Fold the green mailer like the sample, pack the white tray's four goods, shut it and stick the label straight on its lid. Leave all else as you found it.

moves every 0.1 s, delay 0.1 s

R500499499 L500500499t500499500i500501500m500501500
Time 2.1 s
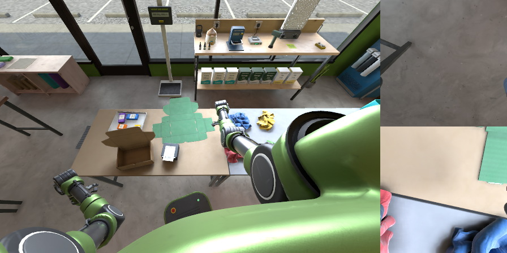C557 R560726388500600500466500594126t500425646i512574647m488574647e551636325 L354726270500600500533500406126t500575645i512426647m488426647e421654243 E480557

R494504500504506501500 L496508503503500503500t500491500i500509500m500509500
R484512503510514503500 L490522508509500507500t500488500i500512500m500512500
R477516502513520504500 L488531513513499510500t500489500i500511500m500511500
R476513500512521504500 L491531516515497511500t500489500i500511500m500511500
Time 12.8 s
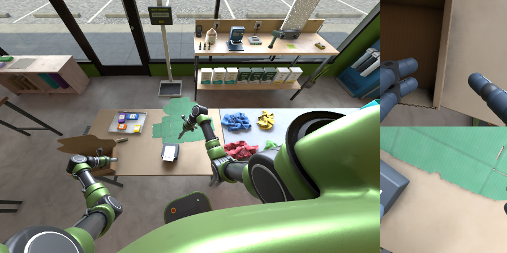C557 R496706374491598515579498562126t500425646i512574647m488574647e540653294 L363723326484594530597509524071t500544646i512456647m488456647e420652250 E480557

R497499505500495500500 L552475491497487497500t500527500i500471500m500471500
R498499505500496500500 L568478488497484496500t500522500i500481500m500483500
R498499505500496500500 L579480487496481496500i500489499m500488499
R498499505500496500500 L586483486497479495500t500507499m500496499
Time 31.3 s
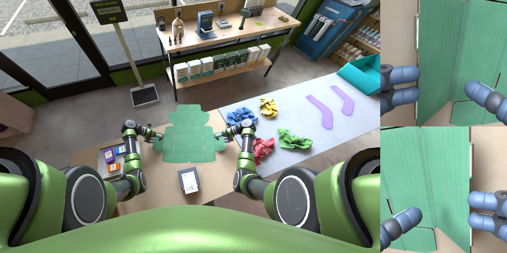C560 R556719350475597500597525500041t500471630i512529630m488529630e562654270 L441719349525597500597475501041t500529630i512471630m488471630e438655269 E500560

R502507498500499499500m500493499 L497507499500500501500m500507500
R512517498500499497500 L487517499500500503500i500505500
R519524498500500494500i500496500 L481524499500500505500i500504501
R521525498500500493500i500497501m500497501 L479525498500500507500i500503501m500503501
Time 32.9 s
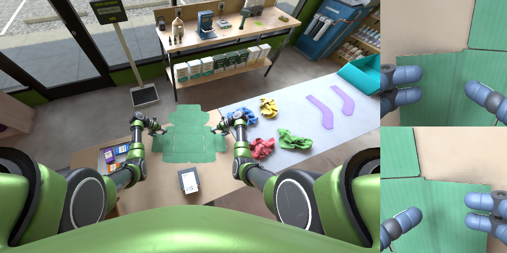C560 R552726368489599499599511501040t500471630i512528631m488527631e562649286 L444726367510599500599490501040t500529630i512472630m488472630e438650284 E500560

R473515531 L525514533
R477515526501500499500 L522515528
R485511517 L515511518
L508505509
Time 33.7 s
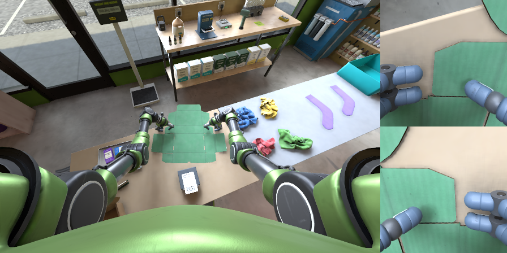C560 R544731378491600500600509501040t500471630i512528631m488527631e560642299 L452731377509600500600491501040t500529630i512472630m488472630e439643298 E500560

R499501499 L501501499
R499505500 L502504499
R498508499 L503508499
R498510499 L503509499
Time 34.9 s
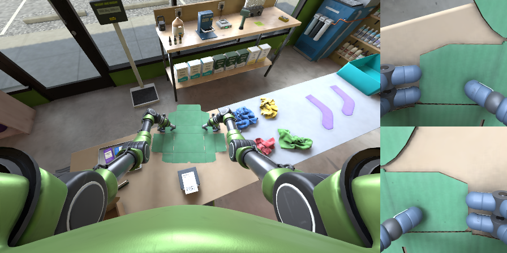C560 R541734378492600500600508501041t500471629i512529630m488529630e558641301 L455734377509600500600491501041t500529630i512471630m488471630e440642300 E500560

R494481499500500495500m500499500 L506482499500500505500m500502500
R493474498500500504500m500498500 L507474499501500496500i500502500
R491470498500500515500i500497499 L509470498501500485500i500503500
R489469498500500522500i500495499m500496499 L511469499501500478500i500504499m500505499
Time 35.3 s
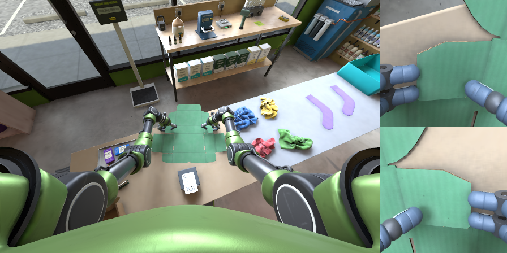C560 R539728378491600500600509501043t500471629i512531632m488531632e558643297 L457728377509600500600491501043t500529630i512469632m488469632e441645295 E500560

R486471499500500525500m500495499 L514471499500500475500i500505499
R482474499500501526500i500493498m500494498 L518474499500500475500i500506498m500507498
R478479499500502524500m500493498 L522479499500498477500i500507498
R474484499500504520500i500493499m500493499 L526484500501496481500i500507499m500507499
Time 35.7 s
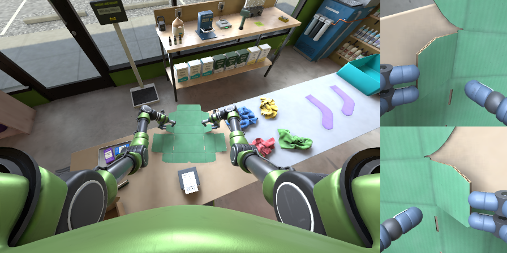C560 R534719379466594500594534500041t500471629i512529629m488529629e561643297 L462719378533594501594467501041t500529630i512471630m488471629e438644296 E500560

R470490499500506515500i500494500 L529490500501494485500m500506500
R468496499500508511500 L532496500501492488500m500503502
R467502499500509509500i500501502m500500503 L533502500501491490500i500499503m500500503
R467507499501510508500i500504503m500503504 L533507501501490492500i500495503m500497504
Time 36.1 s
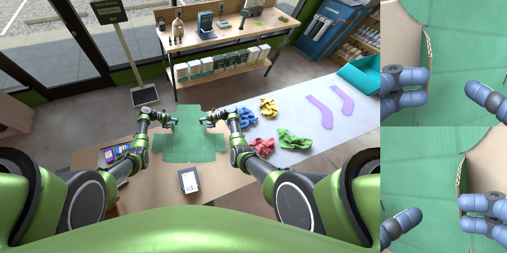C560 R525715379454589504588546493032t500471629i512521628m488520627e559645295 L471715378546589505588454508033t500529630i512478629m488481626e440646293 E500560

R469511499501511508500i500506503m500507505 L531511501501489492500i500495502m500493506
R471512499502511508500m500506503 L529512501501489492500m500494503
R474515499502511508500i500503500m500505502 L526515499502489492500i500497500m500495502
R477520498502511508500i500502500m500504502 L523520498502489493500
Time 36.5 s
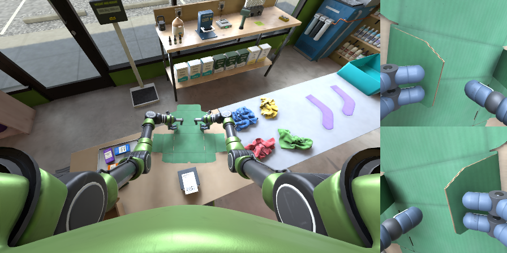C560 R515719378447585510583553484039t500471629i512527631m488527631e557647290 L481719378552584511583446517039t500529630i512473631m488473632e442648289 E500560

R481524499502511508500m500503501 L519524499503488493500m500497500
R486527500502512507500 L514528500503488493500
R491524500502510506500m500501500 L509524500502490494500
R495516500 L505516500m500499499
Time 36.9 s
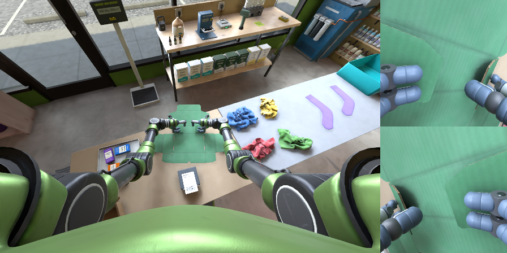C560 R510726379443580517577560476040t500471629i512528630m488530632e555647291 L486726379556580519576441525040t500529630i512472631m488471632e443648289 E500560

R500501498501502501500m500500499 L500501498501499498500
R503487497500497501500 L498487497500503499500
R509473497500495501500 L491473497500505499500m500498502
R518462499500496500500 L483462499500504500500
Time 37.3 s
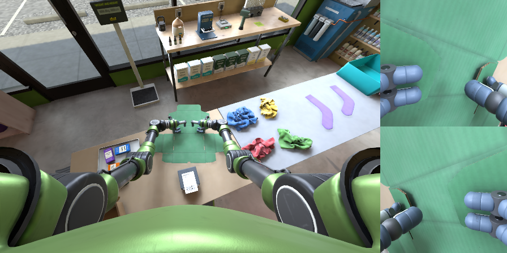C560 R510725379442579518576561476040t500471629i512528630m488528631e556647290 L486725379557580519575439525040t500529630i512472631m488471631e443648288 E500560

R528461498500498498500m500501501 L472461498500502502500m500500501
R538466497499499497500m500499500 L463465496499501503500m500501500
R542471498499500496500 L458471497499500504500
R542476500499500495500 L459477498498500505500m500501499
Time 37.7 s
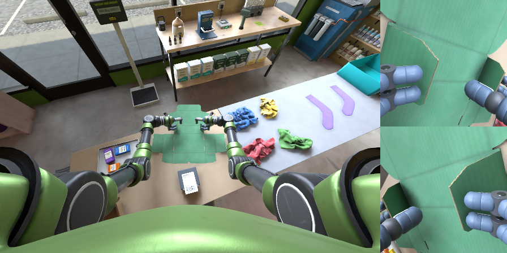C560 R521713379444581517578559477040t500471629i512528630m488528631e558650284 L475713379556581518577441524040t500529630i512472631m488471631e441651283 E500560

R535483500499500495500 L465483499498500505500m500501499
R526489497499499496500 L474488497499501504500
R517495490499498496500 L483494491499502504500
R511500482499497495500 L489501481499503505500
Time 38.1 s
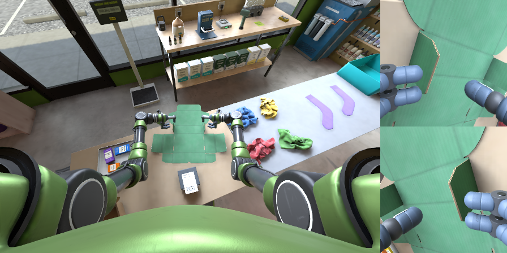C560 R530709378448584516580555477040t500471629i512528630m488528631e561650282 L466709377552584517580446525040t500529630i512472631m488472630e438651281 E500560

R509507470499496492500 L492507470499504508500
R510512459499494489500 L491513458499506511500
R511517450498493487500 L490517450498507513500
R512519445498492486500 L489519444498508514500
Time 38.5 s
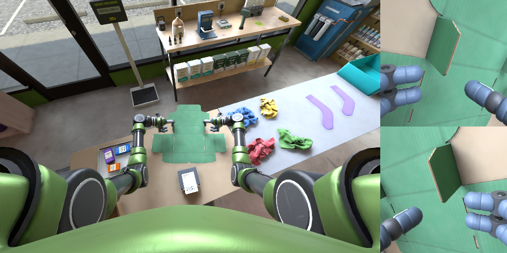C560 R534712367456589512587546481040t500471629i512528630m488528631e560653273 L463712367544589513587454521040t500529630i512472631m488472630e440654273 E500560

R512520442497492486500 L489520441497508514500
R512521441497491485500 L489520441497509515500
R512521440497491485500 L489520440497509515500
R511521440498491485500 L489521440497509515500
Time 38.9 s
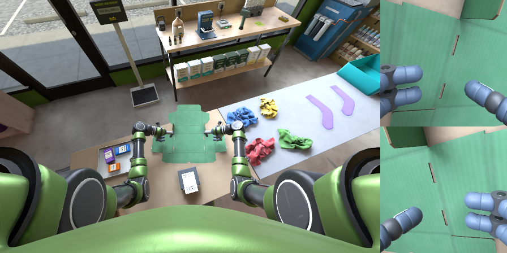C560 R538719349470595506594531488040t500471629i512528630m488528631e557656260 L459719348530595507594469513040t500529630i512472631m488472630e443656259 E500560

R512521441498491486500 L489522441497508514500
R512522443498492486500 L489523443497508514500
R512522449498492487500 L490523448498508513500
R511522456498493489500 L491522457498507511500
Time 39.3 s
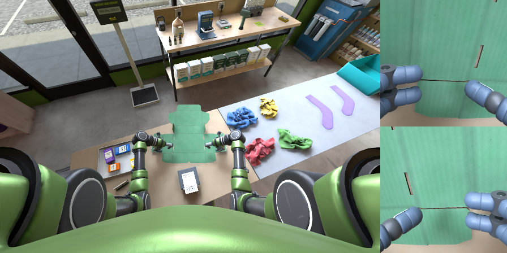C560 R542726331484599502599516496040t500471629i512528630m488528631e555657246 L455727331515599502599485505040t500529630i512472631m488472630e446657245 E500560

R509517469499495492500 L493517469498505508500
R505511482499497496500 L495511482
hold
L499501497
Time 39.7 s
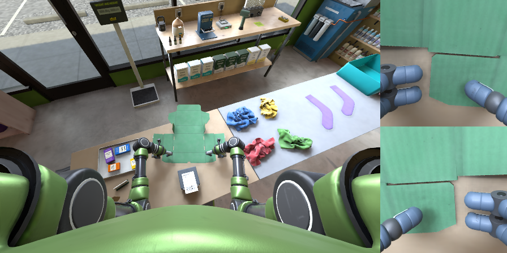C560 R544731324491600500600509501040t500471629i512528630m488528631e554657241 L453731323508600500600491501040t500529630i512472631m488472630e447656240 E500560

R500500498
hold
R500500498 L501500499
R499503498 L501503499
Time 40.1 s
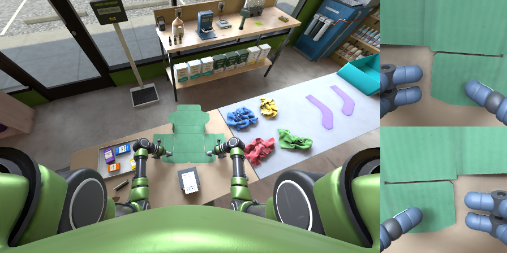C560 R544731323491600500600509501040t500471629i512528630m488528631e554657241 L453731323508600500600492501040t500529630i512472631m488472630e447656240 E500560

R498507498500500499500 L502506498
R497510498 L502509499
R496510497 L503509498500501500500
R495507498 L504507498
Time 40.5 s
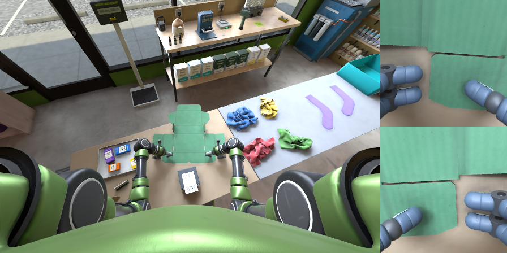C560 R543734323492600500600508501040t500471629i512528630m488528631e554657241 L453734322508600500600492501040t500529630i512472631m488472630e447656241 E500560

R493503498 L506503499
R492501498 L508501499
R492500498 L508500499
R494500499 L506500499
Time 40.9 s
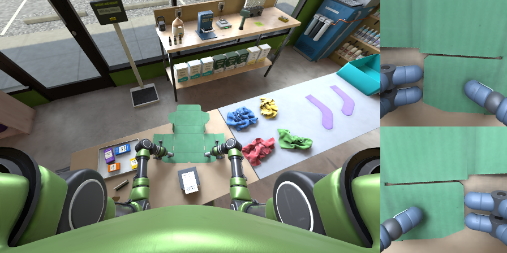C560 R541734323492600500600508501039t500471629i512528630m488528631e554657241 L455734323508600500600492500039t500528629i512472631m488472630e446656241 E500560

R496499499500500499500 L504499499t500501500
R496493499500500495500 L504493499500500504500m500501500
R495486499500500493500i500498500 L505486499500500507500i500502500m500502500
R494478499500500499500 L506478499501500501500i500503500m500503500
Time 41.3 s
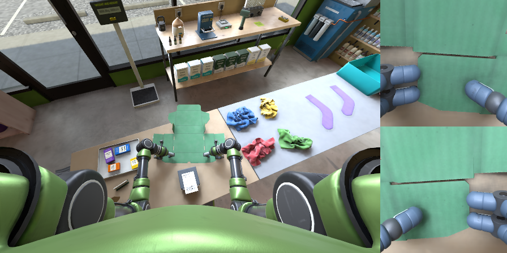C560 R540733323496600500600504501042t500471629i512530631m488530631e555656239 L456733322505600500600495500043t500529630i512470631m488470631e446656239 E500560

R493473499500500510500i500497499m500497499 L507473499501500491500
R491470499500500519500i500495499 L509470498500500481500i500505499m500505499
R488471500500500524500i500494498m500494498 L512471499500500476500i500506498
R484473500500500526500i500493498 L516473499500500474500m500507498
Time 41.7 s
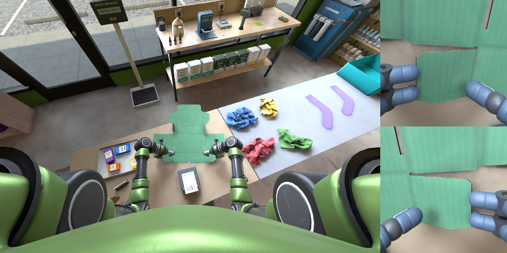C560 R538724323483598500598517501044t500471629i512532632m488532632e554656239 L459724323518598500598482500044t500529630i512469632m488469632e447656239 E500560

R480476500500500525500i500492498m500493498 L520476499500500475500i500507498
R476481499500499522500m500492498 L524481499500501479500i500508498m500508498
R472487499499499517500i500493499 L528487499500502483500m500507500
R469493499499498513500i500495501m500495501 L531493499500502487500
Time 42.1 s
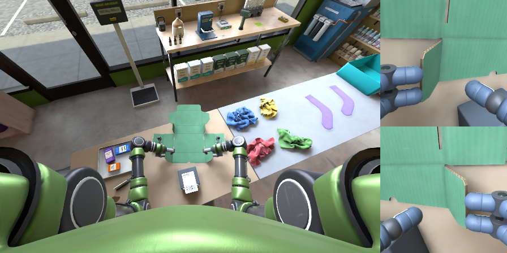C560 R531717323460592500592540501036t500471629i512524627m488524627e553656240 L465716323540592500592460500036t500529630i512476628m488476628e447656241 E500560

R467499499499498510500i500499503m500499503 L532499499500502489500i500500502m500500503
R467504499500498509500i500502504m500502504 L533504499500502491500i500497504m500497504
R467509499500498508500i500506505m500506505 L532509499500502492500i500495505m500494505
R469512500500498508500i500507504m500507503 L531513500500502492500i500494503m500492504
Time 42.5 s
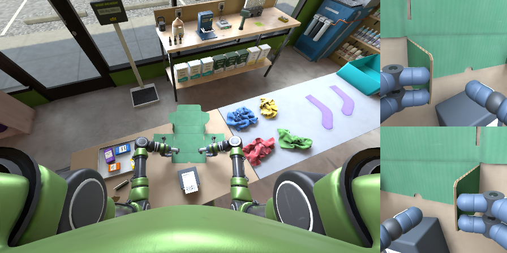C560 R521717323452587499587549503035t500471629i512523630m488523630e554657241 L476716322549587499587451498036t500529630i512476630m488477630e446656240 E500560

R472514499500498508500i500505502 L528514500500502492500i500496501m500495501
R476519498500498508500i500504501 L524518499500502492500i500496500m500497499
R480522498500497508500i500503501 L521522498500502492500m500499499
R484526499499498508500m500501499 L516526498500502492500
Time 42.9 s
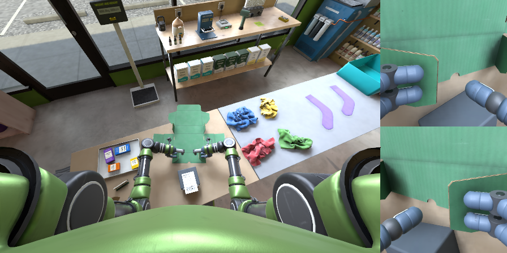C560 R512722322444583497583556505039t500471629i512528632m488527631e555657244 L484722322556583498583444496040t500529630i512472631m488472631e445657243 E500560

R488527499499498507500i500502500 L512527499500502493500i500498500
R493521499 L507521499
R497509499500499503500 L503509500
R502494498 L498493498
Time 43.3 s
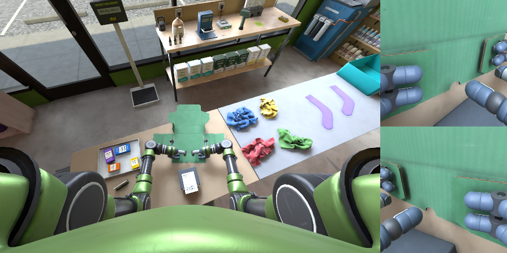C560 R510728323440580496580560506038t500471629i512527630m488527630e555657249 L487728323560580497580440494039t500529630i512473630m488474630e445657248 E500560

R505479498m500501501 L494478498
R513468499500500501500m500501501 L485466498499500499500
R521461499500500499500 L477460499500500500500i500499501
R531465498500500497500 L467464498500500502500
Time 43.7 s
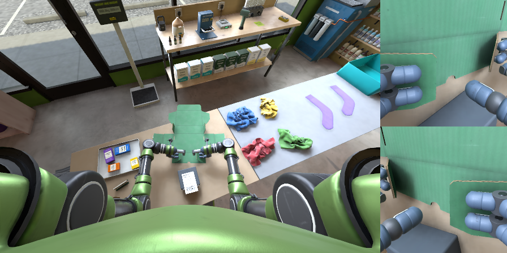C560 R512721322440580495579560506040t500471629i512529631m488528630e555657246 L484721322561580497579439495041t500529630i512471631m488472631e445657245 E500560

R539469498500500496500i500499499 L459470497500500504500i500501500
R541475499500500495500 L458476498500500505500
R539480500500500495500 L462480499500500505500
R530485501500500495500i500499500 L472485499500500505500
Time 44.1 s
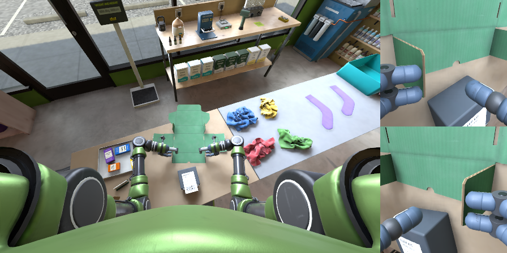C560 R525711322444582496582557506040t500471629i512529631m488528631e554657243 L471711322557582497582443495041t500529630i512471631m488472631e447657243 E500560

R521488502501500495500 L483489498500500504500i500501500
R510491507502501493500 L497493494499499504500
R502493514504502488500 L508495490498497504500
R495494527506504481500 L518496482497495506500
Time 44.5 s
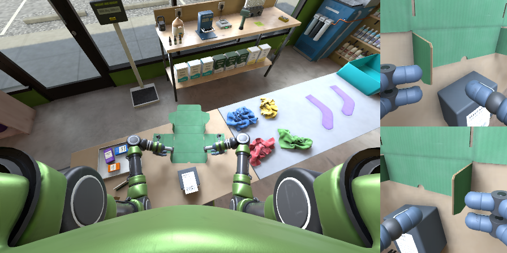C560 R530708324450586498586550506040t500471629i512528631m488528631e554657243 L467708321553585497584447496040t500529630i512472631m488472631e447657241 E500560

R491493538509505474500 L524495476496493507500
R488492546511506469500 L524496469494495507500
R487490550513507467500 L520498465493497506500
R488490547512506469500 L517505466492499503500
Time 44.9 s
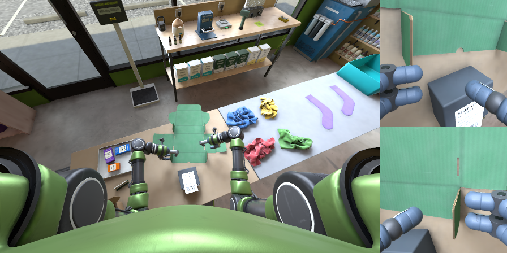C560 R528707338479597509598521504040t500471629i512528631m488528631e555657248 L474707313547588495588453504040t500529630i512472631m488472631e448655231 E500560

R489491540511506474500 L514510470492501502500
R493494527508504483500 L511510480
R496496514505502491500
hold
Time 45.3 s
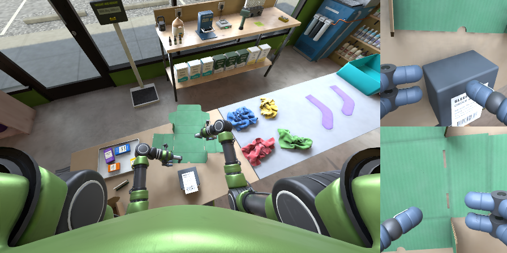C560 R526705349503598518600497500040t500471629i512528631m488528631e555657253 L478710305545589488589455506040t500529630i512472631m488472631e448654226 E500560

hold
L500500498
R500500499
Rt500498502i500502502m500502502
Rt500488511i500511510m500511510
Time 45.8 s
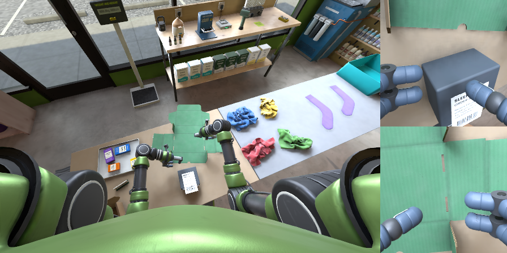C560 R526704349503598519600497500040t500471629i512528631m488528631e555657253 L478710305545588488589455506040t500529630i512472631m488472631e448654226 E500560

Rt500471516i500528516m500528516
Rt500461514i500535514m500535514
Rt500467506i500531507m500531507
Rt500481501
